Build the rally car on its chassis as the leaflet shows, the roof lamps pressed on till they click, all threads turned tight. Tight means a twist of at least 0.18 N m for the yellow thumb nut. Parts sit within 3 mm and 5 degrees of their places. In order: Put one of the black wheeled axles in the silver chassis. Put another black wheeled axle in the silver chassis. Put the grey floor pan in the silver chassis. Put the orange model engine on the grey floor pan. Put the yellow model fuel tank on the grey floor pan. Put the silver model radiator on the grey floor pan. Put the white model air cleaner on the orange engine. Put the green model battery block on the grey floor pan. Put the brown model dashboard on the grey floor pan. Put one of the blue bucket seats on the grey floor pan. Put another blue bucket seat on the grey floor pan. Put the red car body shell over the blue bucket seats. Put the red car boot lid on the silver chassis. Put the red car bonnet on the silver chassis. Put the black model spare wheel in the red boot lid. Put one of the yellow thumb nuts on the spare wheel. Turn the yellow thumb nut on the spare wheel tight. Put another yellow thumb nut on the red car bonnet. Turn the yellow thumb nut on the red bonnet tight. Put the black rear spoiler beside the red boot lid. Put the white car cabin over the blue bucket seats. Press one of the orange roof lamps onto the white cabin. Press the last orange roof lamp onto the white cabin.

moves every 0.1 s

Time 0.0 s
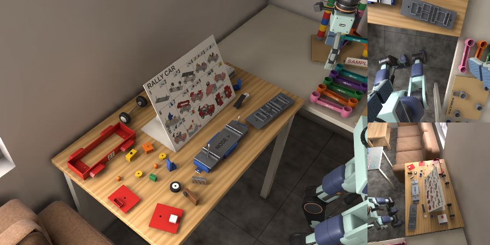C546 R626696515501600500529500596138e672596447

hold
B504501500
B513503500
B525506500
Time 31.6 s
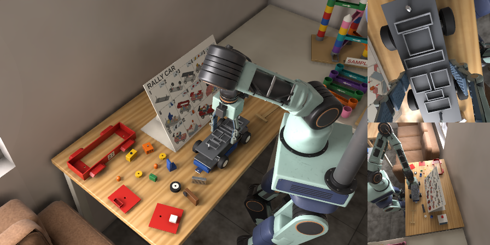C546 R537764486500600501577501436079e518635422

R500523500e487518509
R500517500e491515507
R500510500e495509505
R500505500e497505502
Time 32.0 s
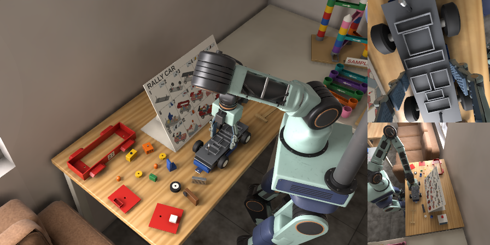C546 R537771487500600502577501436079e514641425

hold
hold
R500500500500500500510
R500500500500500500509
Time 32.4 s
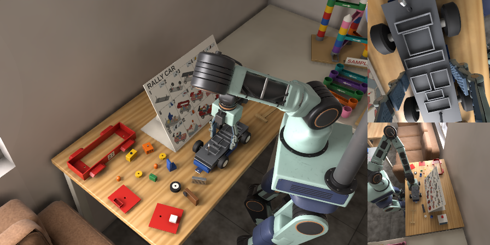C546 R537771487500600501577501436083e514642425

hold
hold
R500498500
R500490500
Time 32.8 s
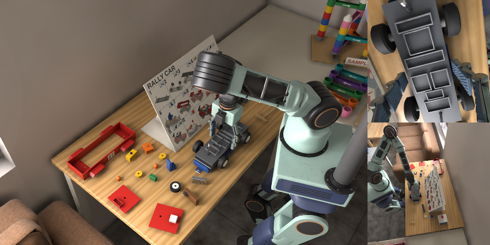C546 R537770487500600501577501436088e514642425

R499481499500499500500
R494473497500493500497e518478487
R487470493500486500492e522477479
R477470487500476500500e526478474
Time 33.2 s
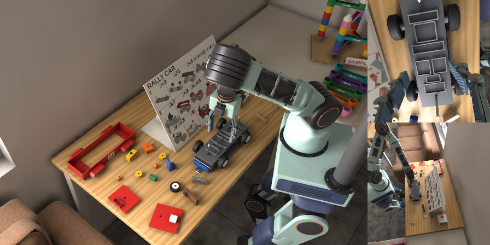C546 R533758484500600501585501448080e521633419

R470472483500468500495e527480473
R467475481500464499500e526484476
R466478481500463499494e523486481
R466482480500463500500e519489487
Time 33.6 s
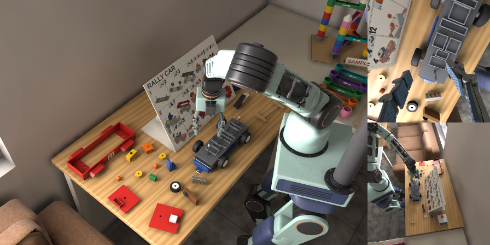C546 R519748476500600501600500499069e532625408

R465486480500462500494e515491491
R466491481500463500500e509494496
R465494483499463500494e504496500
R465497486499464500500e499499504
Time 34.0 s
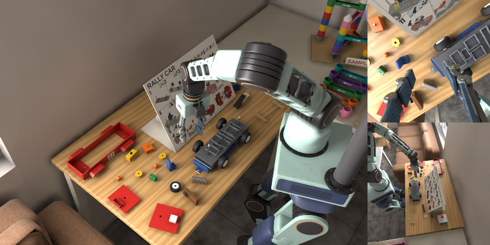C546 R503744469500600501585499553057e536622405

R463498488499463500496e495501506
R462498492500464501500e492502509
R461499497500464501500e489503512
R462499504500464501500e486505517
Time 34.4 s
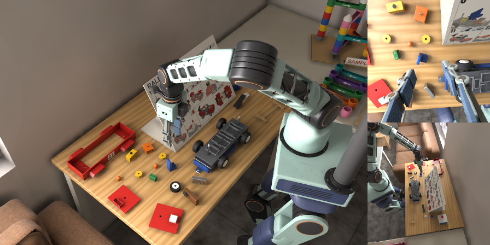C546 R487744467501600501543499590054e533624409

R464499510500463500500e483507520
R467503517500463500500e481509524
R469510523500464501500e478512529
R472525525499466501500e474519530
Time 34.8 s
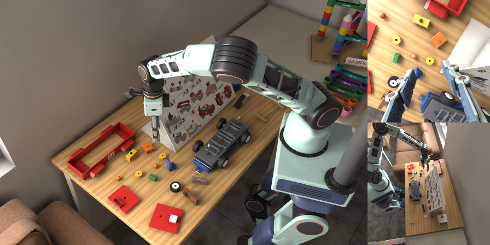C546 R473747475501600501490499599054e524628419

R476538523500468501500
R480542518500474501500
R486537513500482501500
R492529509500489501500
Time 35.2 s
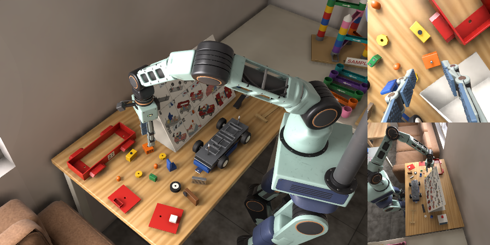C546 R465763483501600501456500590054e514639431

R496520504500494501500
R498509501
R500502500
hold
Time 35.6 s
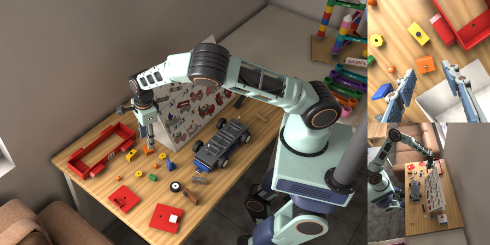C546 R464767483501600501453500588054e512643433

hold
hold
hold
R500492500
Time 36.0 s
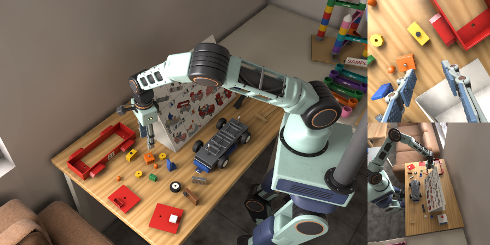C546 R464767483501600501453500588054e512642433

R500481500e506491494
R500468498e511484491
R500459495500501500497e515478491
R502459491500502500500e516478489
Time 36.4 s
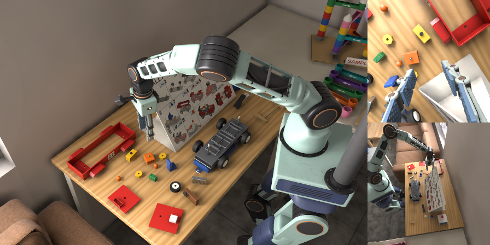C546 R464752482500600501454499589051e516635430

R503471486500502499500
R503504482500503499500
R503535482500503500500
R502545487500502500500
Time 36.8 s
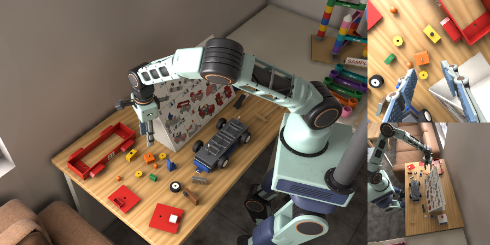C546 R466757475500600501457499590051e518634426

R501538493
R501526497500501500500e491515499
R500516498
R500508499
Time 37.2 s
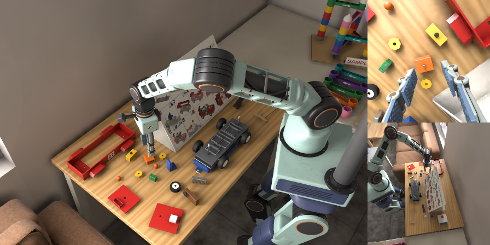C546 R466767473501600501458499591051e514640425

hold
R500500500
hold
R500501499
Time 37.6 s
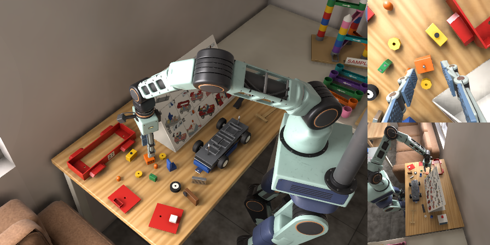C546 R466767474500600501458499591051e514641426

R501506497
R501512494
R501517494
R500519496
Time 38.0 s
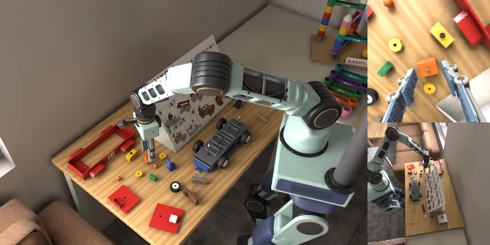C546 R466773471501600501458499591051e513643425

R500516499
R500510500
R501505500500501500500
hold
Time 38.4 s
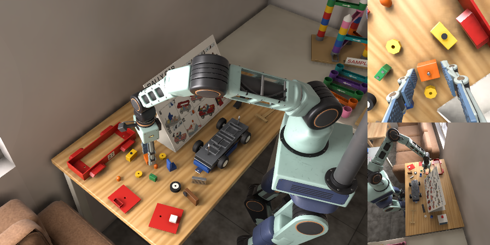C546 R466776471501600501459500591051e512645426

R501505500500500500481
hold
hold
hold
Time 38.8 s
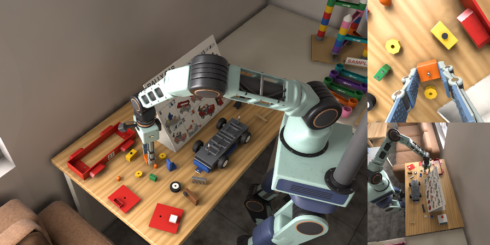C546 R466776471501600500459500591037e511646427

R500502500
hold
R500502500501500500493
hold
R500502500500500500504
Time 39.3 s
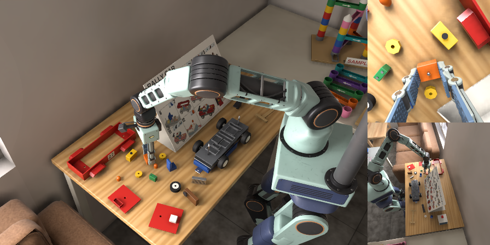C546 R466776471501600501458499591037e511646426

hold
hold
hold
hold
R501493500
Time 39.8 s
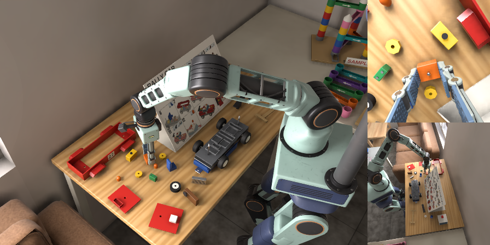C546 R466776471501600500458500591037e511646427

R503484501e507489494
R511472504500498500500e512479495
R520465507500497500500e518470499
R530461511500495500500e523463502
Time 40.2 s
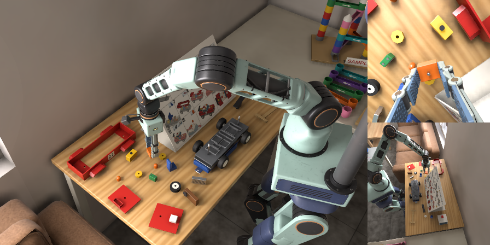C546 R471765473500600501456499590037e517637425

R536462513500494499500
R543468516500493499500
R548479517500493499500
R552491519500492499500
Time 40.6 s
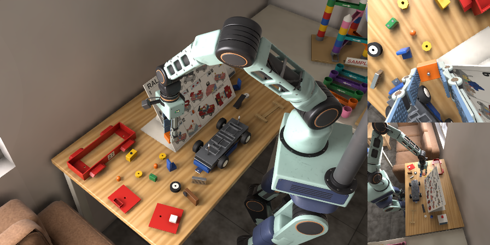C546 R489752479500600501448499585037e529620429

R553501519500492498500e516483518
R554505519500491498500e514486520
R554504520500491499500e515486524
R553504520500492500500e515487526
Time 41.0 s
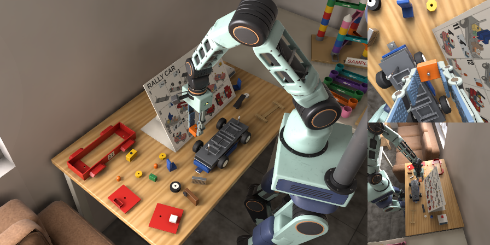C546 R513753486501600500437500577037e537613439

R553505519500492499500
R552505518500492499500
R551507518500492499500
R542510515500493499500
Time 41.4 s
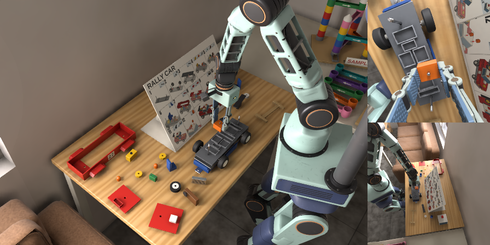C546 R537756494501600500428501569037e544608453

R532512512500495499500
R521513508501497499500
R511511504
R504506501500499500500
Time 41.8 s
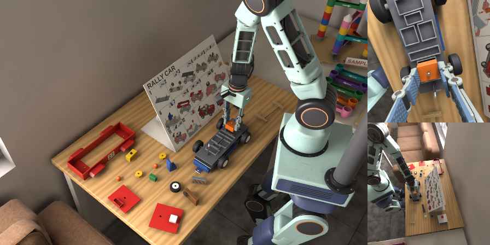C546 R547761497501600500424501565037e546609463

hold
hold
hold
R500504500
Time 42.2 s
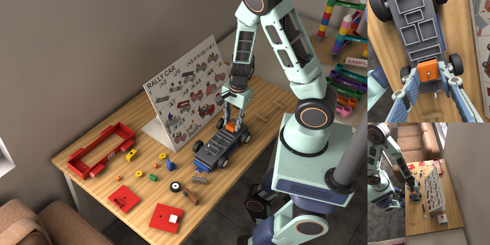C546 R547761497501600500424501565037e546610464

R500507500500500499500
R500507501
R500506501
R500506500
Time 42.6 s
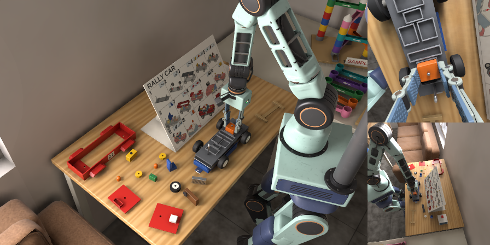C546 R547764497502600500424502565037e545612467

R500505500
hold
hold
R500501500500500500510
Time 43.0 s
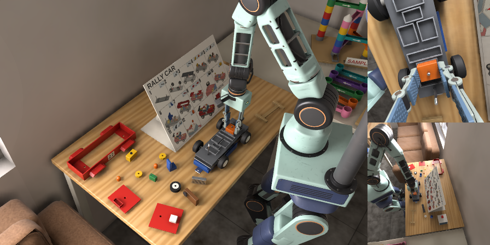C546 R547765497502600500424502565037e545612469

R500501500500500500509
hold
hold
R500498500e499499496
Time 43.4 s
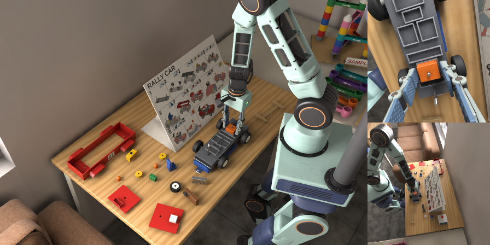C546 R547766497502600500424502565046e545612469

R500490500e501495486
R498482499500501500500e503490476
R487476491500506500500e502489463
R474475482500512500504e500489453
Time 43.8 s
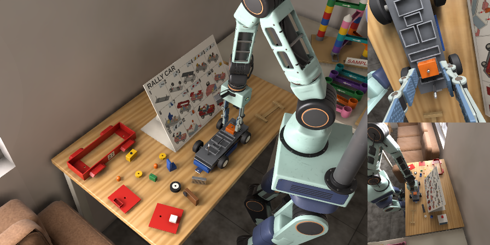C546 R545759496502600500427501568046e545609459

R463476474501517500500e499493448
R456478469500521500507e498497448
R452482467500523500500e497502452
R450486466500524500503e495507455
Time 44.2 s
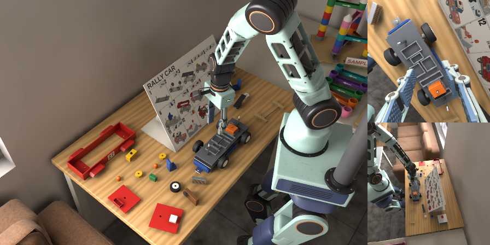C546 R526749484501600500450500587053e545607437

R451495467500523500500e488514461
R448504468499524501500e481520465
R447511471499524501503
R447514475500523501504
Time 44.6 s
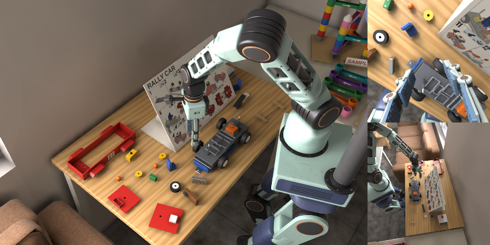C546 R504749471501600500483500599059e537616421

R445515480500523501500
R442515485500524501500e471537483
R441515495499524501500e469540490
R442515504499523501500e468541500
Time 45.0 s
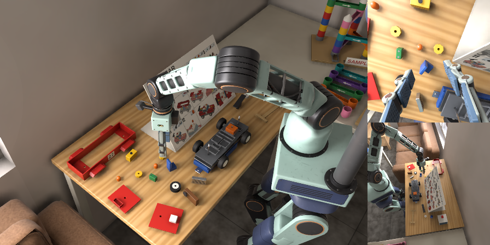C546 R478755465502600501519499598060e524632413

R444516513500523502500e469541509
R446517517500522502500e471541516
R454517517500519502500e475538519
R463517515500516501500
